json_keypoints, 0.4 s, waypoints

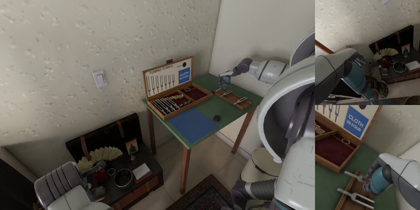R 511 -638 69, 1 0 -100, 96 -28 1, 5, tips 21 39 153, 25 75 155, 8 54 84. L 562 543 161, 0 0 -100, -100 0 0, 119, tips 21 13 152, 30 -130 154, 6 -130 154. Base. Camera 146 517 748, 56 -56 -61, -73 -68 -5
{"right": {"points": [509.5, -637.4, 189.5, 498.6, -634.1, 69.3, 522.9, -641.3, 69.6], "thumb": [21.3, 38.9, 152.8], "index": [24.8, 75.4, 154.5], "middle": [8.5, 53.8, 84.4]}, "left": {"points": [562.0, 543.2, 280.9, 492.5, 543.2, 160.9, 631.5, 543.2, 161.0], "thumb": [21.4, 13.5, 151.9], "index": [29.9, -129.6, 153.6], "middle": [5.7, -130.1, 154.5]}, "base": [0.0, 0.0, 0.000]}

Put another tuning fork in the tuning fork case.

{"right": {"points": [540.6, -578.1, 199.9, 533.9, -574.7, 79.7, 553.9, -575.0, 80.2], "thumb": [23.0, 54.2, 148.0], "index": [26.8, 60.2, 149.6], "middle": [8.5, 53.9, 79.7]}, "left": {"points": [562.3, 543.2, 280.7, 492.7, 543.2, 160.7, 631.7, 543.2, 160.6]}, "base": [-0.2, 0.0, 0.000]}
